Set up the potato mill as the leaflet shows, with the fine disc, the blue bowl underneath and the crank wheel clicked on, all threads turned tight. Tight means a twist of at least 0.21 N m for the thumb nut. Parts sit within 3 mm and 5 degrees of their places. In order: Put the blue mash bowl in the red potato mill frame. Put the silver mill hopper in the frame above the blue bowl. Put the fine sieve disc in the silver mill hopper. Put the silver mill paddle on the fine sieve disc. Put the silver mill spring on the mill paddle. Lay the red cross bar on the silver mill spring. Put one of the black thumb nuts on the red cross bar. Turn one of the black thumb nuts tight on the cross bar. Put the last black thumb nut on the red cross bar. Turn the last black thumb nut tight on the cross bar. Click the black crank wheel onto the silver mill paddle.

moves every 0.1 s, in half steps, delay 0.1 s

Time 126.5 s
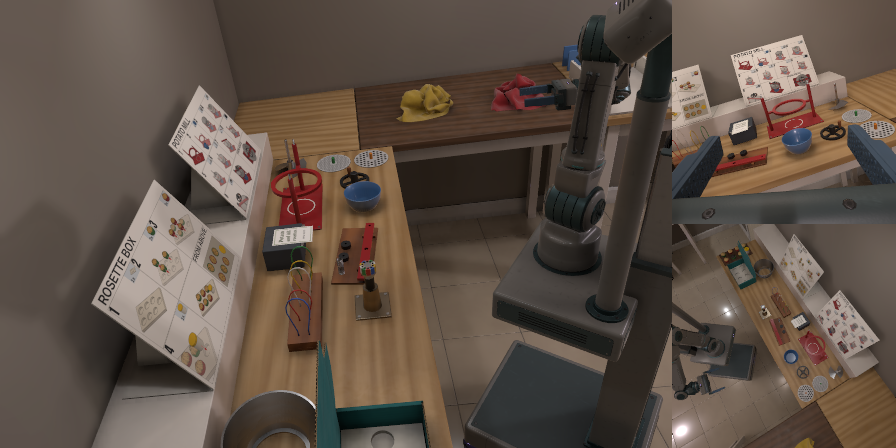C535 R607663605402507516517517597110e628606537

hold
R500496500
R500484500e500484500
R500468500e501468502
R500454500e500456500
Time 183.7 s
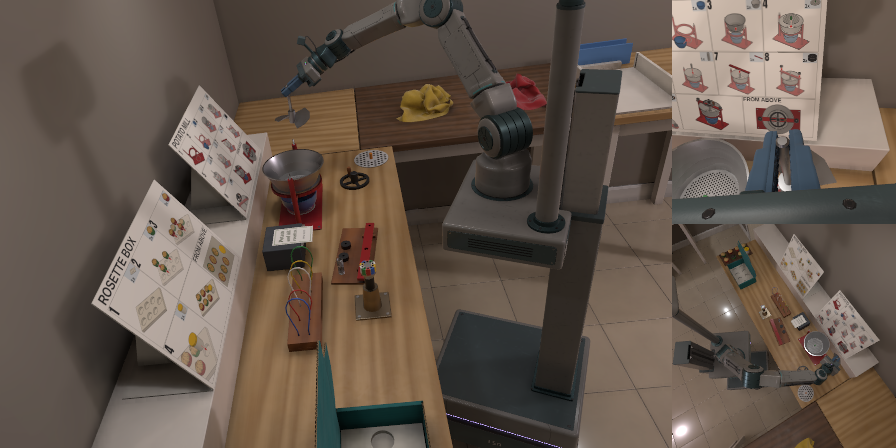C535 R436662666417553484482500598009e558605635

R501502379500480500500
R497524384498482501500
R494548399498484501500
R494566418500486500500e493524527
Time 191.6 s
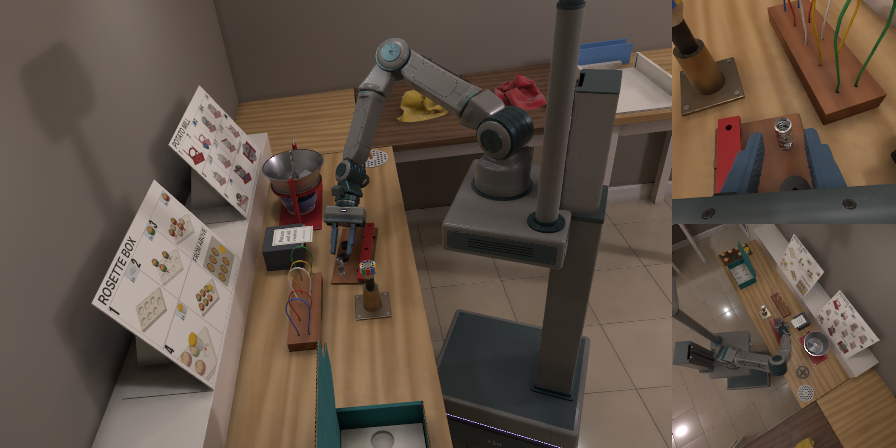C535 R472733541480562424404500526035e524636636

R496518477
R495516480
R496514481
R497510488
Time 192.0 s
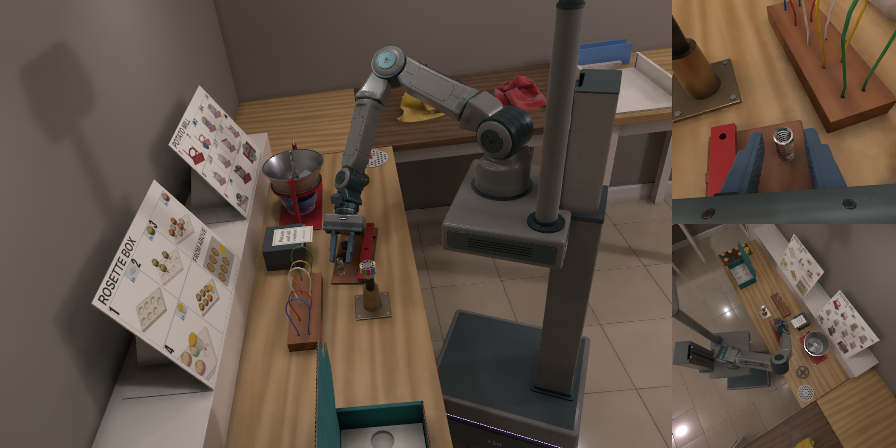C535 R471736537479561424404500526035e521641635

R499506494
R499502498
hold
hold
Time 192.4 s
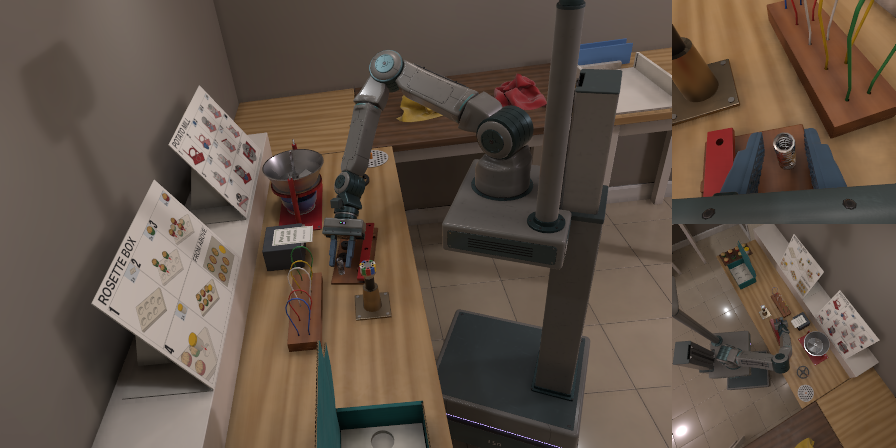C535 R471738535479561424404500526035e519643634

hold
R500500500500500500465
hold
hold
hold
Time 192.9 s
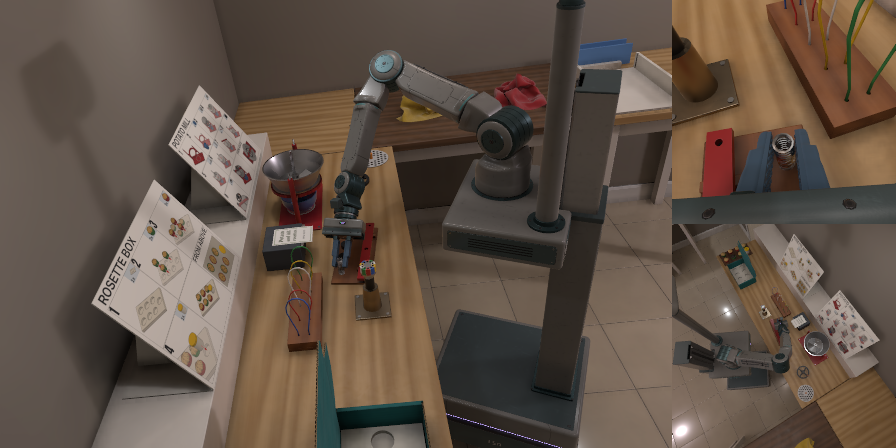C535 R470738535479561424404500526016e519643634

R500498500
R500492500
R500484500
R500472500
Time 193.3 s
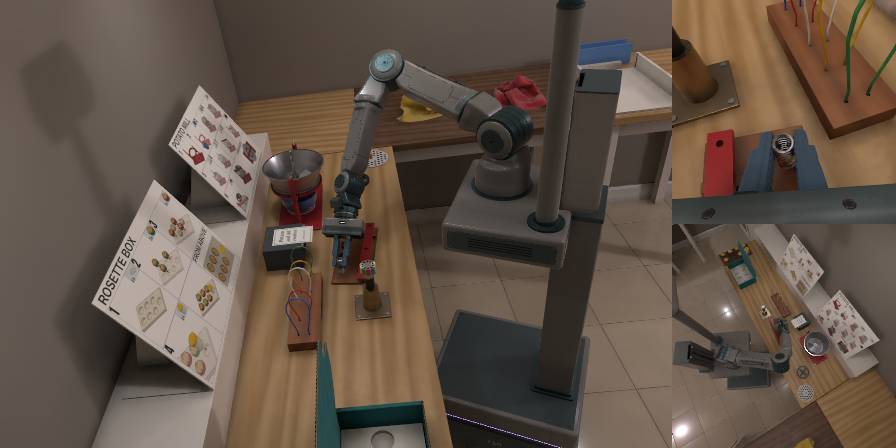C535 R470737535479561424404500526016e519643634

R501460502
R499448503
R497434511
R491420521500502500500
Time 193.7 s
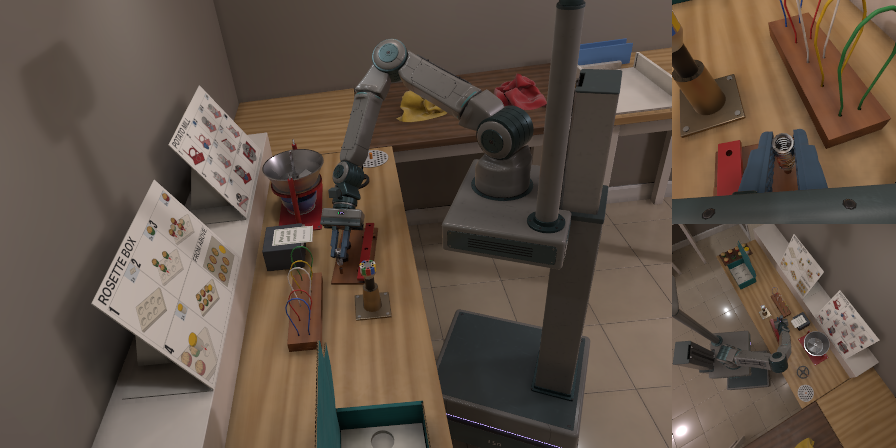C535 R470728535479561424404500526016e522635632

R487410538502508499500
R480406553500514500500e564418495
R472408572500520500500e573428502
R466416589500526500500e576436504
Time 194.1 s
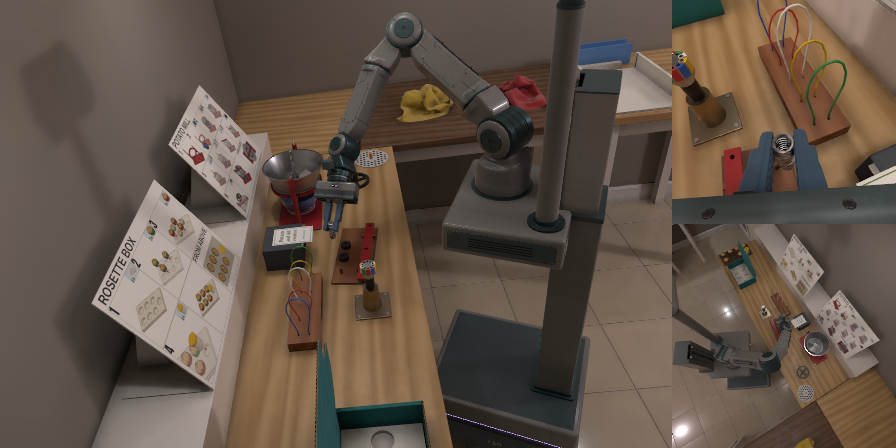C535 R467710544474562426406500533016e532618630

R463422600500530500500e574442501
R460430606498534501500e568452497
R456438611498536501500e560460495
R455444617500538500500
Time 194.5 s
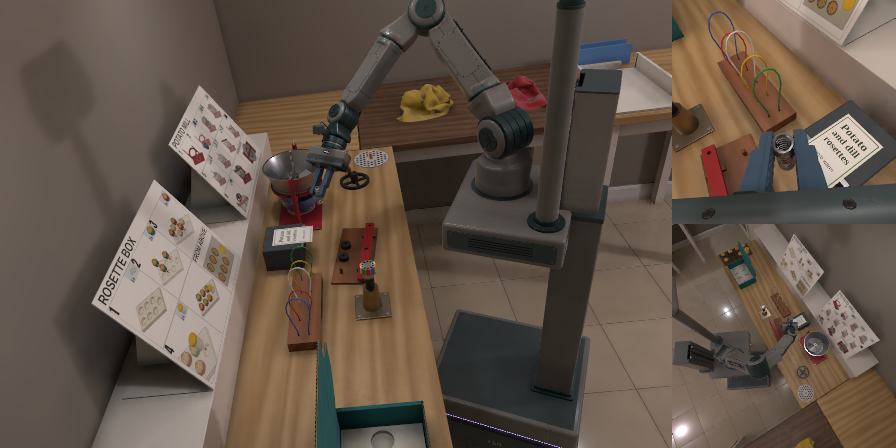C535 R459694564458562434415500553016e547606630

R456450618500538500500
R456456618500536500500
R455464621500536500500
R452470625501536502500
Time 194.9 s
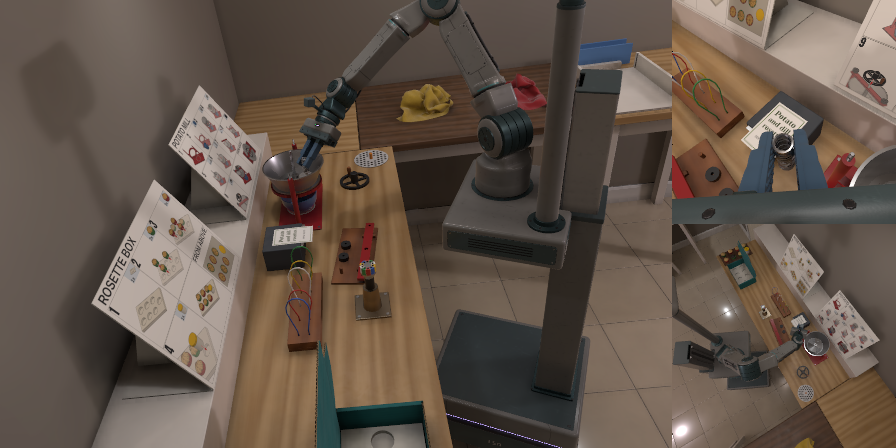C535 R450684589443562446432500573016e556599627

R456480623501536502500
R458488619500534500500
R462496605500530500500
R467500586502526499500
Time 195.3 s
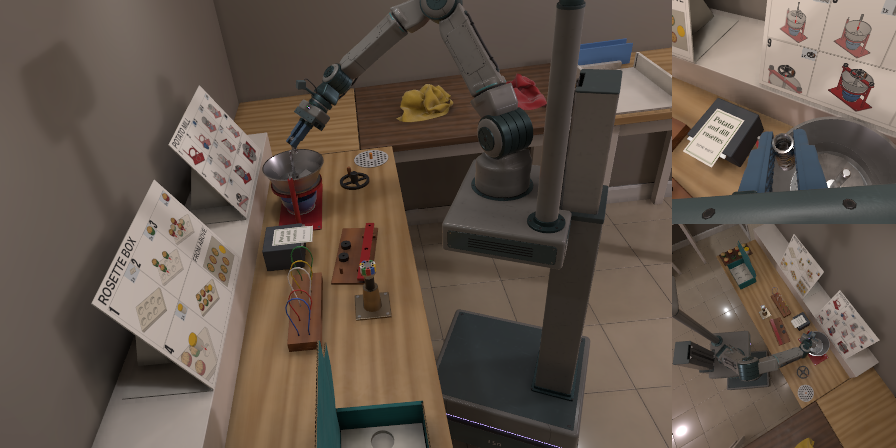C535 R441680613431562462452500588016e557599627

R477502564503520501500
R487502538501512502500
R494502522500506500500
hold
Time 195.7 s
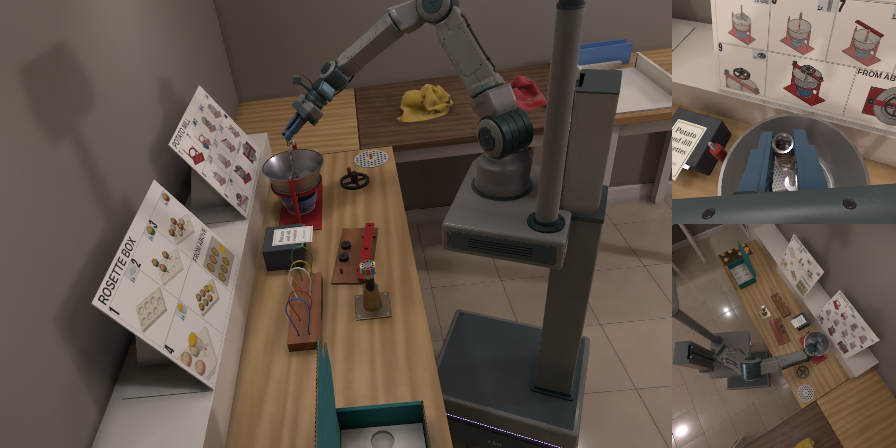C535 R437681625427562471463500593016e554601628

R500500500500502500500
hold
hold
hold
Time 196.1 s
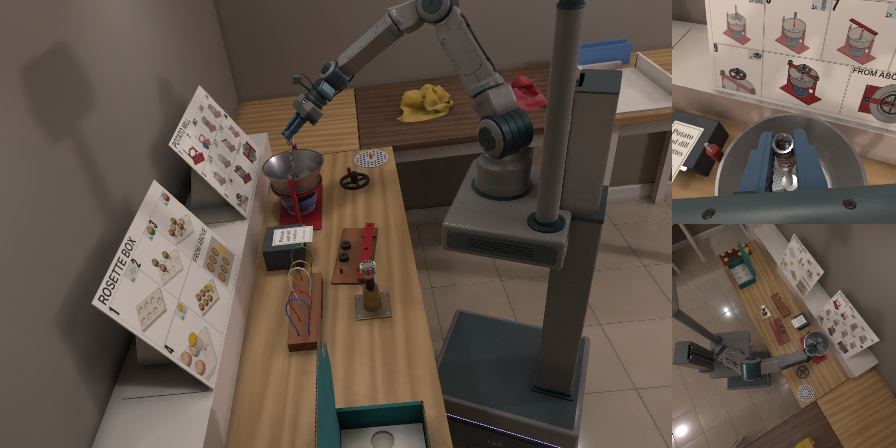C535 R437681626427562472464500593016e554601628

R499502498
R499508498
R497514499498500501500
R497520499e499518522
R500524500
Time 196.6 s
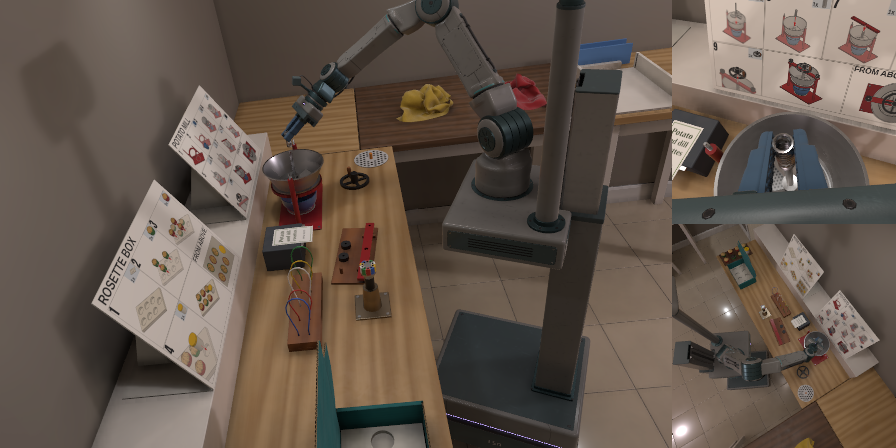C535 R436682625427562471464500593016e554602629

R500528500
R499534498
R499540498
R500548500
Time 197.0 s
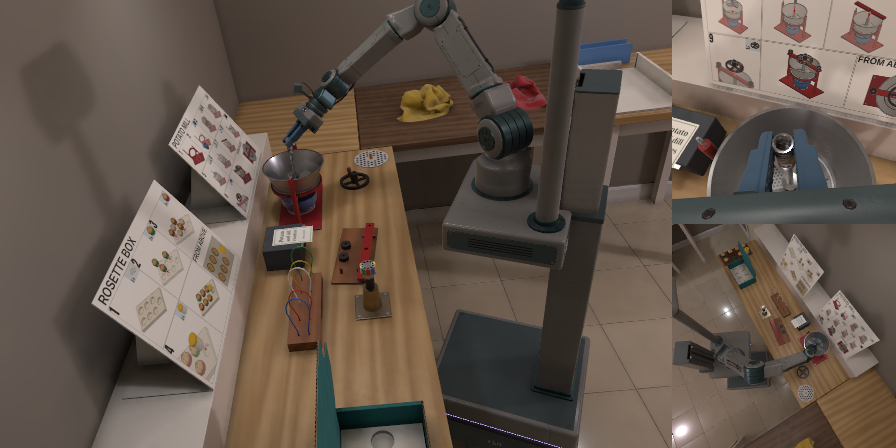C535 R436688625426561471464500593016e553606633

R501552502
R500554500
R500552500
R502546499
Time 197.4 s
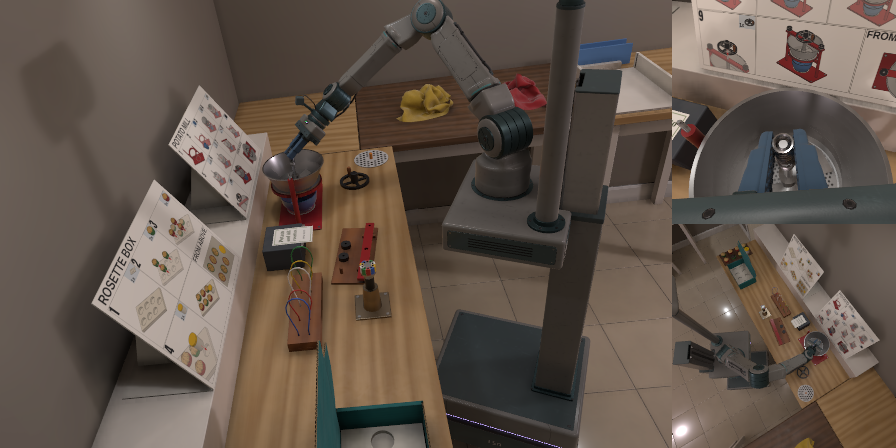C535 R436698625426561471464500593016e552613640

R502536499
R500522500
R500512500
R500504500
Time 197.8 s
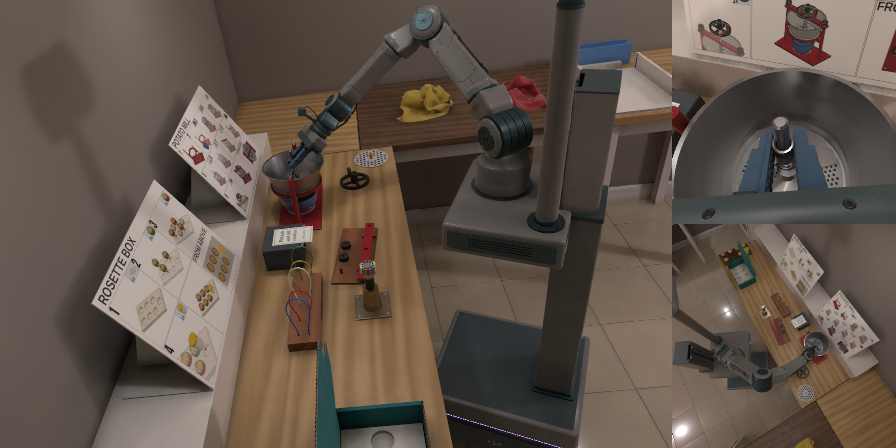C535 R436706625426561471464500593016e551619644

hold
hold
R500502500
R500504500500500500519
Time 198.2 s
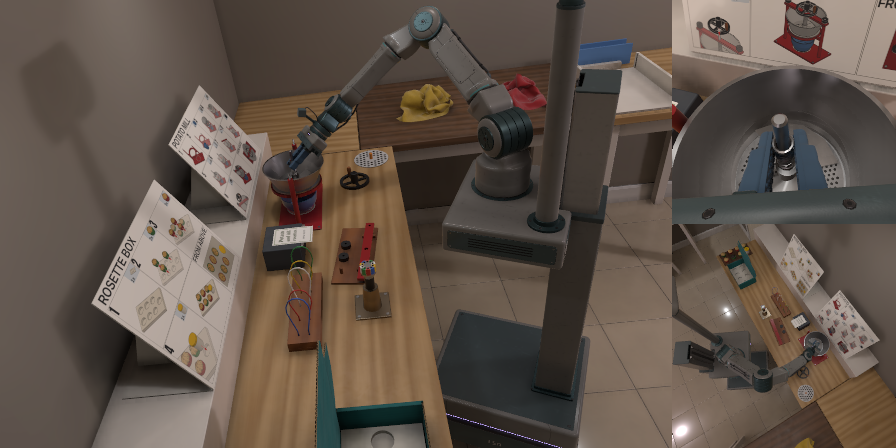C535 R436707625426561471464500593016e551620645

hold
hold
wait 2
R503498501
R508494502
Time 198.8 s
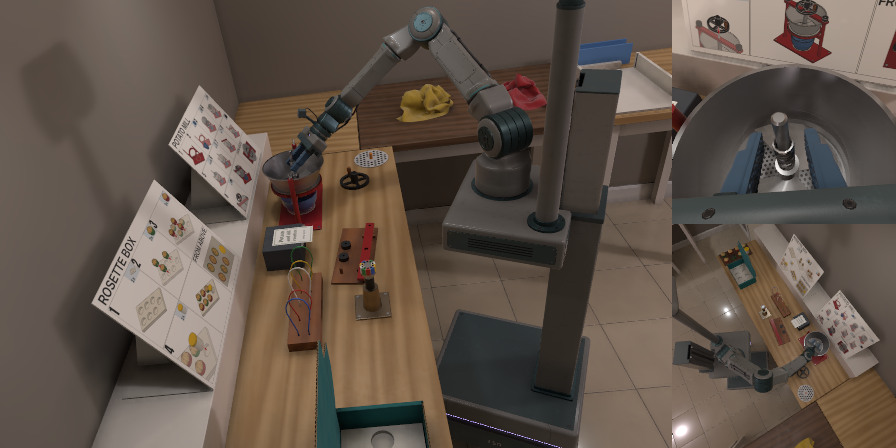C535 R436707625426561471464500593035e551620645

R517486506
R525478511
R531472514
R533472513
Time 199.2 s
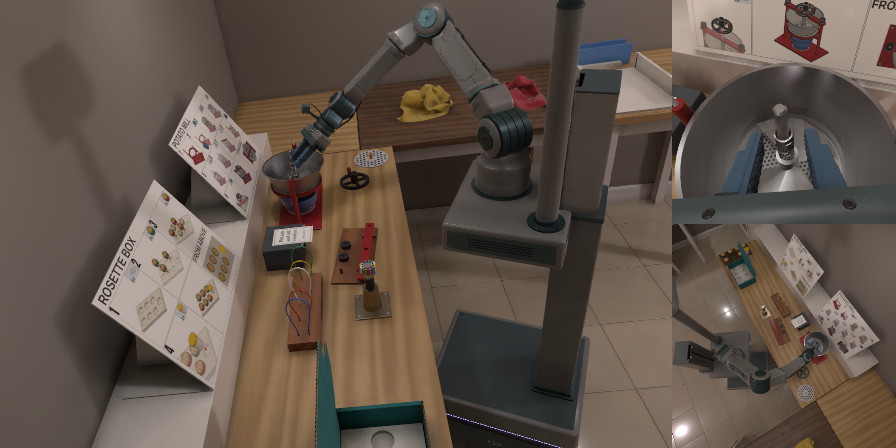C535 R440704627426561471464500593035e554618645

R527478510
R517484506
hold
hold
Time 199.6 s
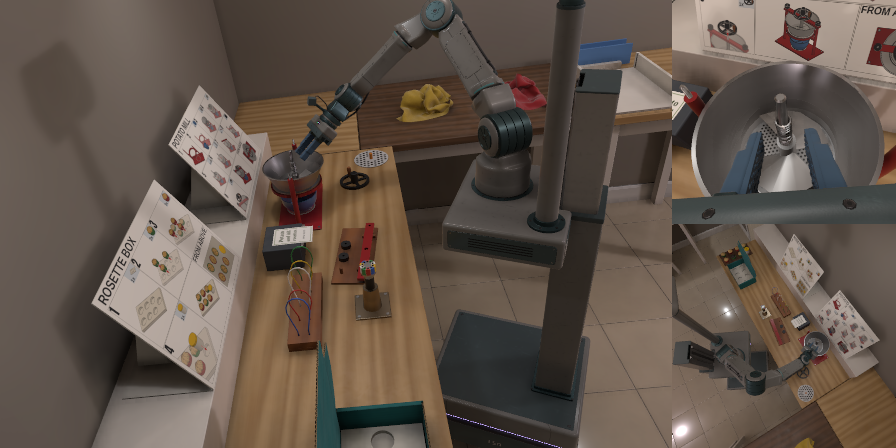C535 R445700629426561471464500593035e559613643

hold
R505496497503496498500
R512490488507494496503
R522482474516490491500
R532480460524486486500
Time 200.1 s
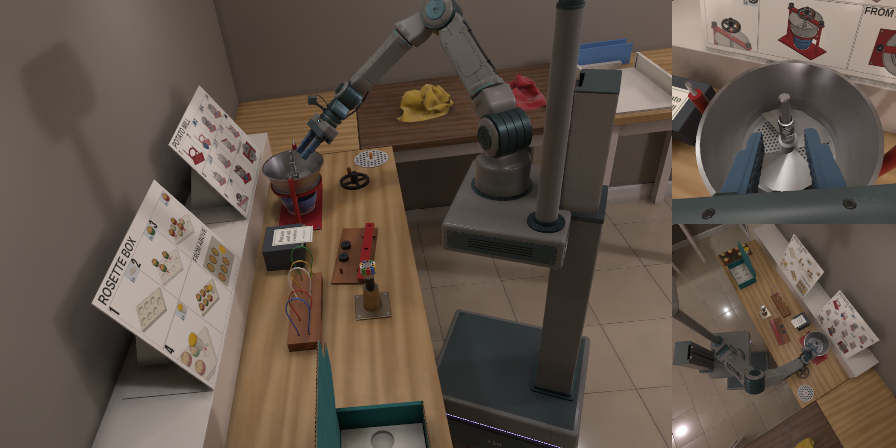C535 R446699628428563471462499592037e559610641

R546478443529482483500
R552480430533478481500
R558490420532476479500
R557504411531474477504
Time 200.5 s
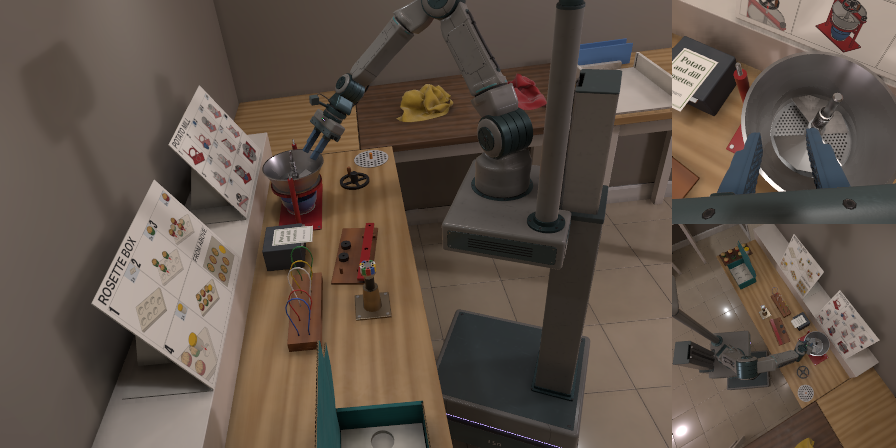C535 R455695617438575477450486586038e558595622

R557522407528474477500
R552536407526474478503
R551550408524472477500
R548558412522472478500
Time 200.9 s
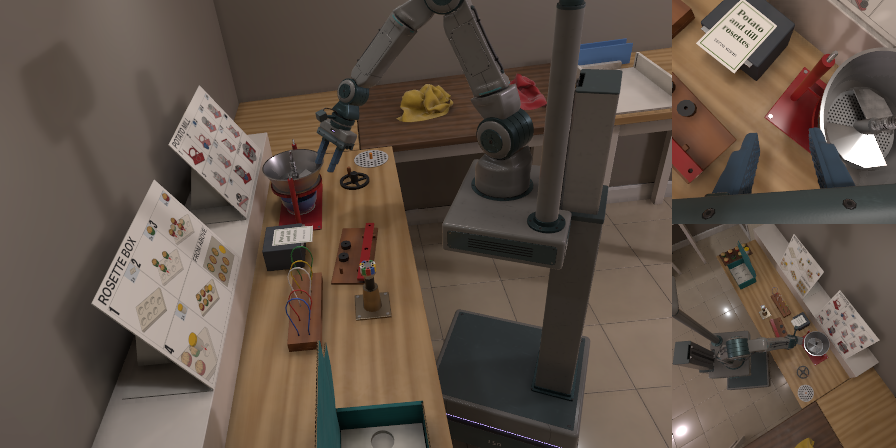C535 R466698599455588483433479571043e555586601

R546564416520470479500
R544566417518470480500
R545570418517468478500e447518445
R545572418516466477500e443524443
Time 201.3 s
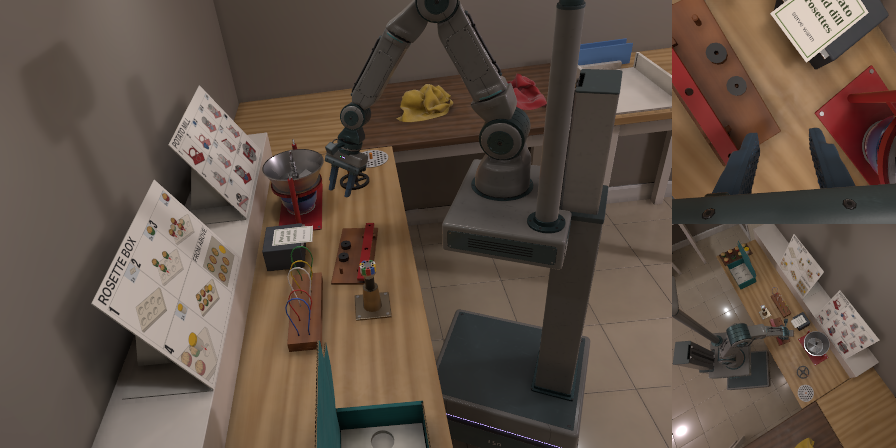C535 R476711581471595489417481553043e547586588

R543576419516466477500e438530437
R540574421515466478500e436536431
R535568429513468479500
R531558442510474481500
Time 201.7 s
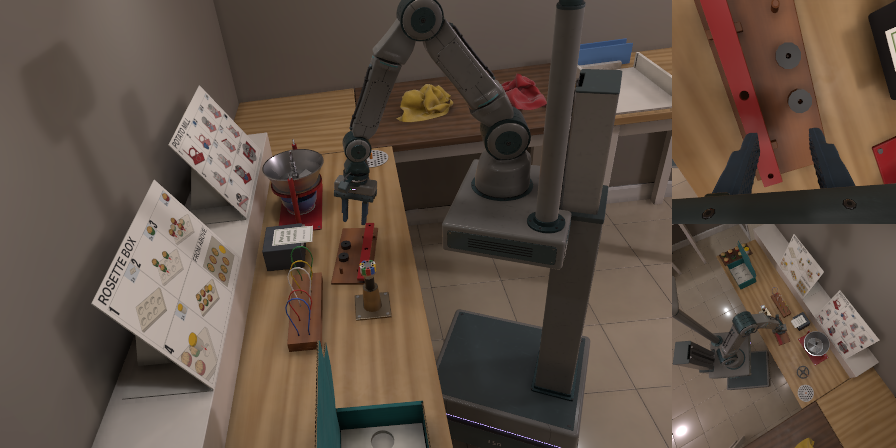C535 R484726565488599495405490529043e534592575

R524540461505482485500
R512524477502490492500
R506510490501494497500
hold
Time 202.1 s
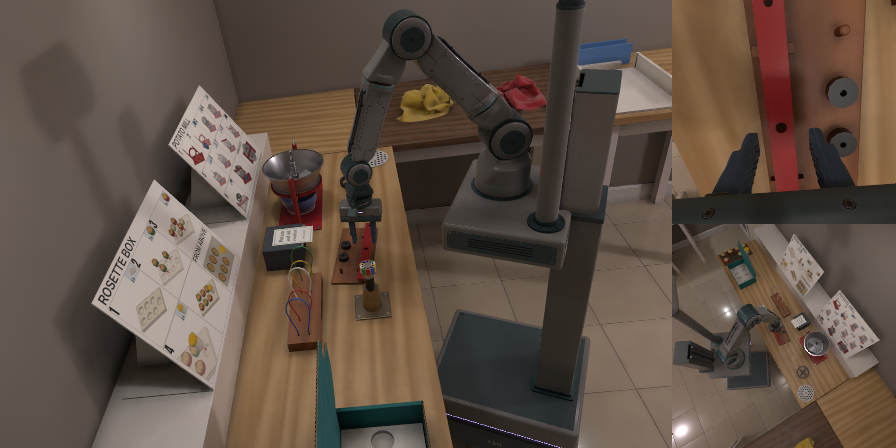C535 R489735556500600499401500515043e527598567

R500498500500500500500
hold
R500500500
hold
R500504500
R501510502
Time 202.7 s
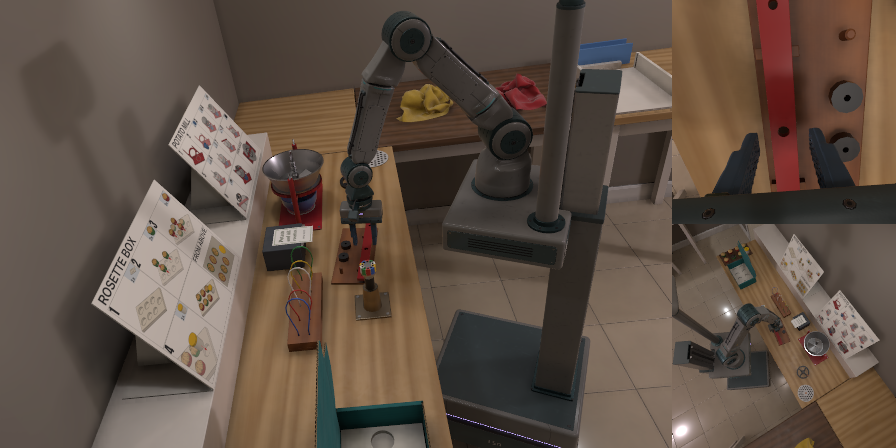C535 R489736555500600500401500514043e527599566

R501520502500502500500
R502528503
R501530502
R501528502
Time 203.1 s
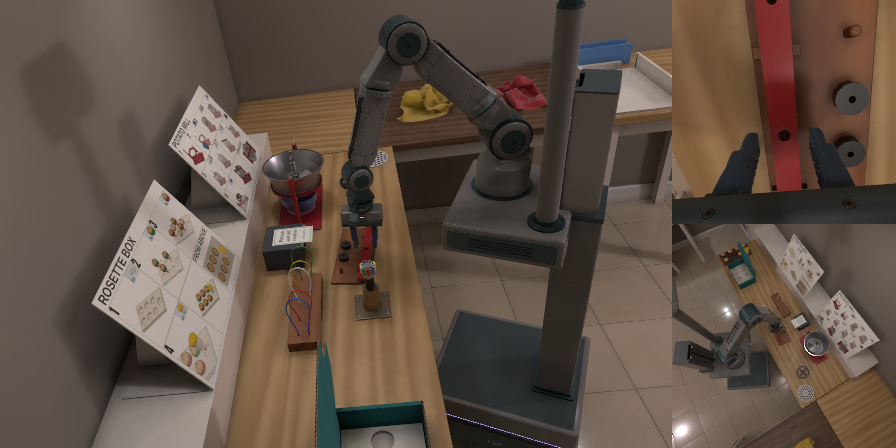C535 R489739556500600500401500515043e524601566

R501520502
R500512500
hold
hold
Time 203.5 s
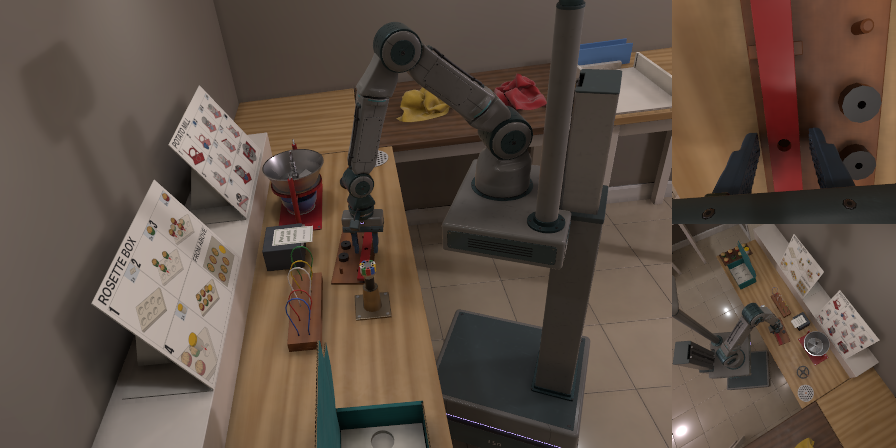C535 R490744556500600500401500515043e521604565

hold
R501500502502502499460
R501500502502502499460
R500500500500500500463
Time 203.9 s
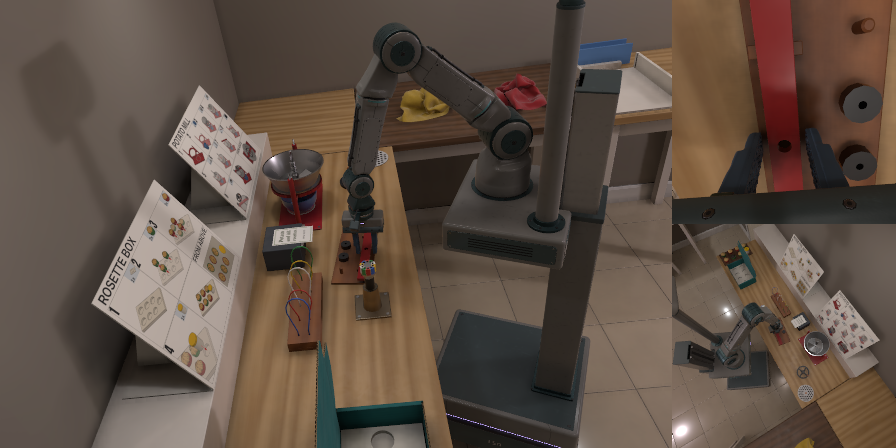C535 R490744556500600500401500516025e521604564

hold
R500496500
R500492500
R498478501
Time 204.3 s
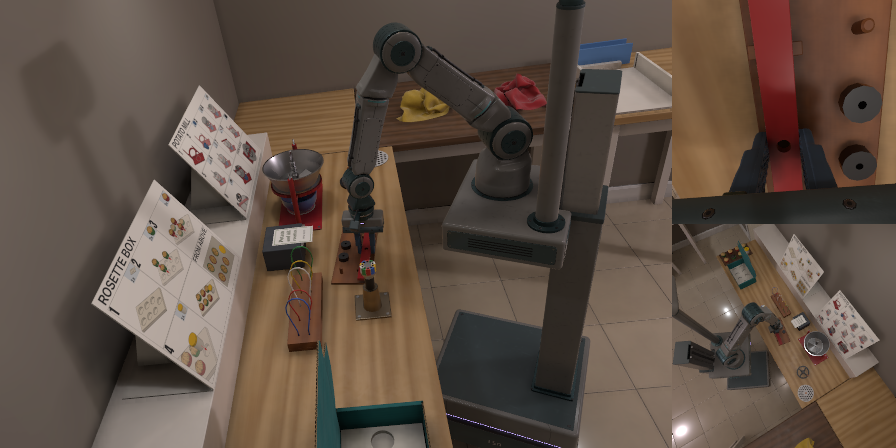C535 R490744556500600500401500515026e521604564

R498460504
R493436508
R489414518
R480400533
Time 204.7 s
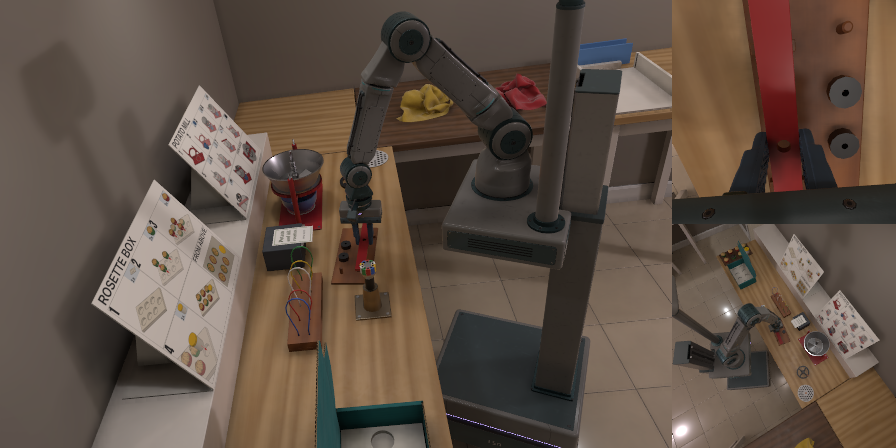C535 R489734557500600500401500515026e526599566

R468396549e559456542
R458400564e548468544
R449406576502500499500e537478539
R444414583
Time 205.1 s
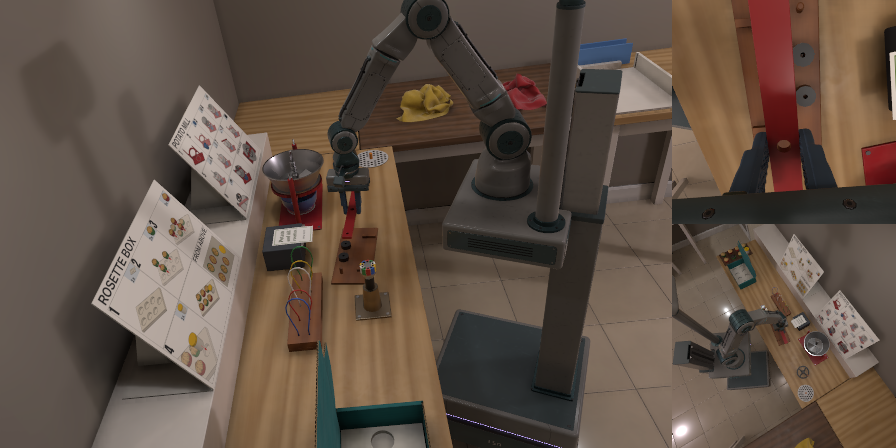C535 R482713568500600500401500515026e538590574

R440420588
R438428592500498500500
R435436596500494500500
R434444597500492500500
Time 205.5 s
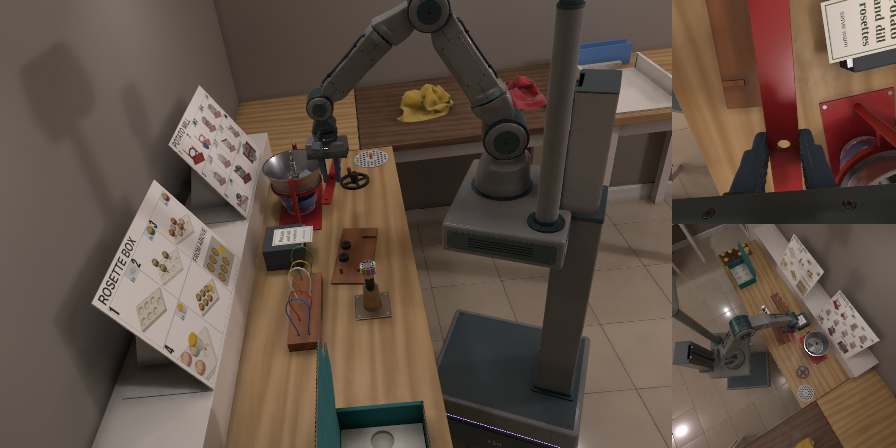C535 R469697586500600500401500514026e541588581

R431452596500492500500
R429464597500492500500
R429476597501490502500
R433490592501490502500
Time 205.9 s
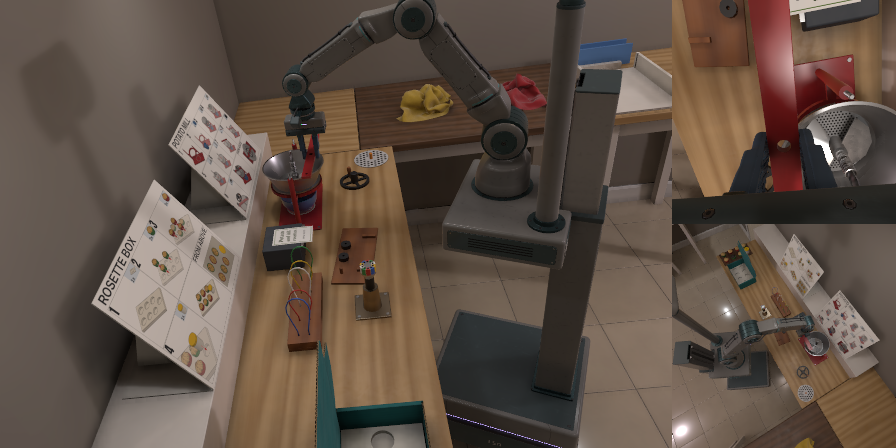C535 R455688606501600500400501508026e535594589

R438500585501490502500
R447508572500492500500
R455512558500494500500
R467512542
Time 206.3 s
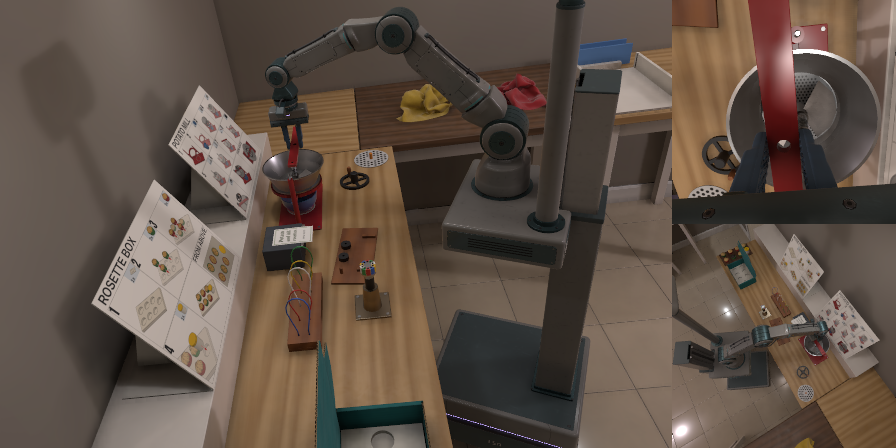C535 R443688622501600500400501501026e524604597

R478508526501498502500
R489504513
R499500505
hold
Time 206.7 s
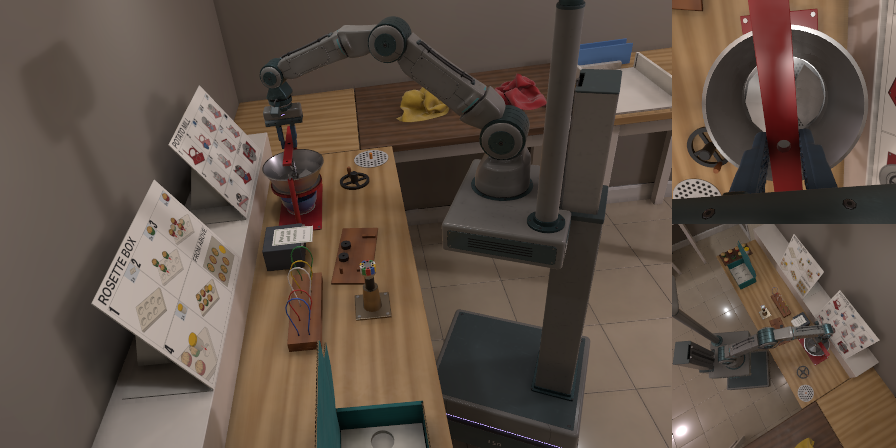C535 R439690627500600500400500500026e520610601

hold
hold
R499502498
R499506498
R499512498502500499500
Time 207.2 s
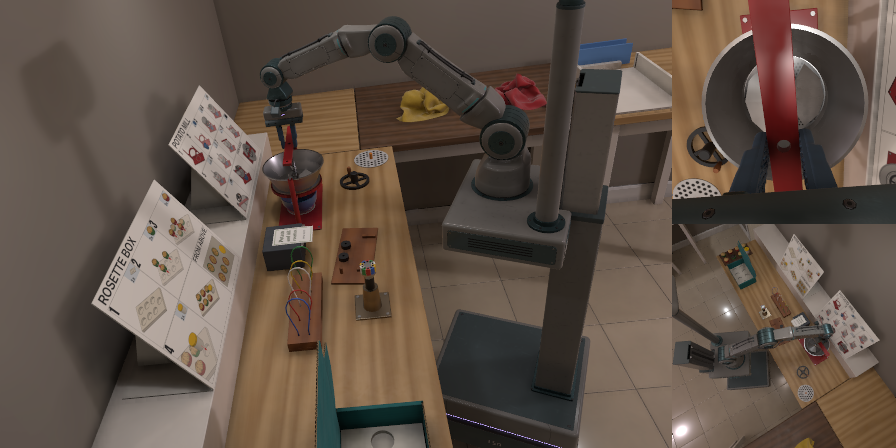C535 R439690627500600500400500500026e520610601

R501516497
R500520496
R499520498
R500518500
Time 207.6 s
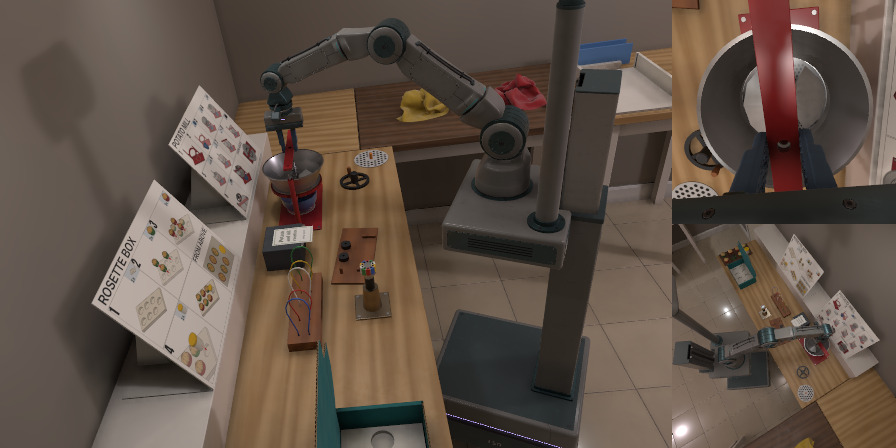C535 R439694627500600501400500500026e519611601

R500516500
R500516500
R500518500
R500520500
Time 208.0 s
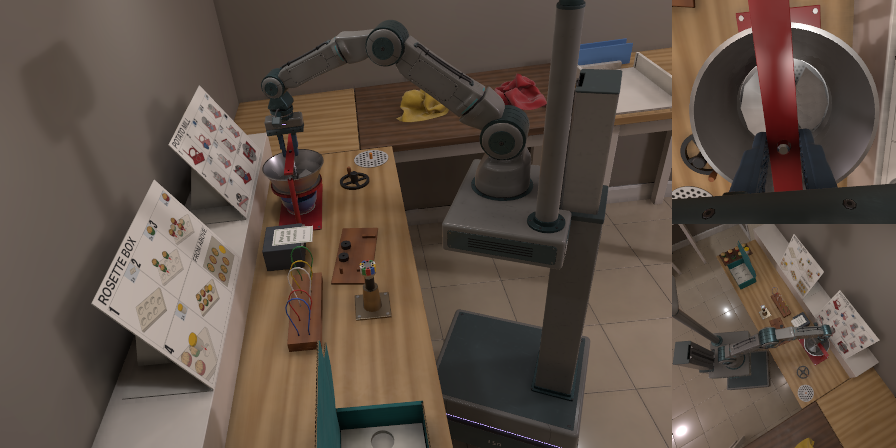C535 R439697627500600501400500500026e518612601

R500518500
R500516500
R502514499
R502510499
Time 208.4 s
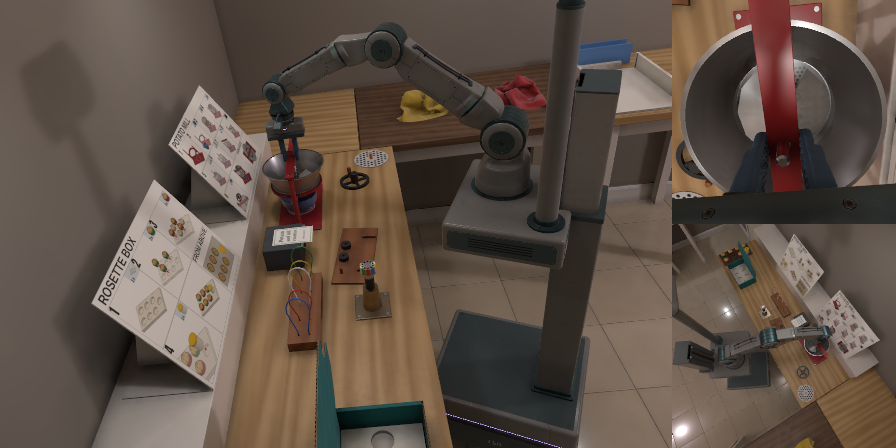C535 R438701627500600501400500500026e517614601

R500506500
hold
hold
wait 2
R500502500500500500518
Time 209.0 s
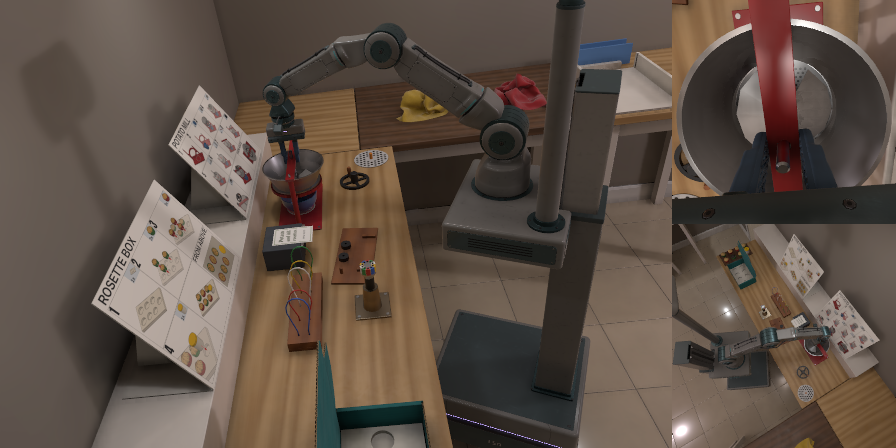C535 R438703627500600501400500500026e517614601

hold
hold
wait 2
R503496501
R500490500
